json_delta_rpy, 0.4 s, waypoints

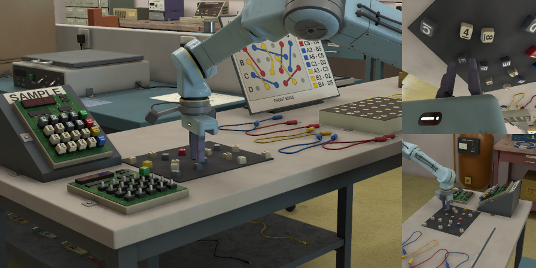R 400 -479 896, 1 0 -100, -35 -94 0, 24. Camera 1334 548 1259, -66 -71 -23, -73 68 -2

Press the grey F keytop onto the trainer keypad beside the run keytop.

{"arm": {"position": {"x": -2.7, "y": 1.9, "z": -12.1}, "grip": 0.00}}
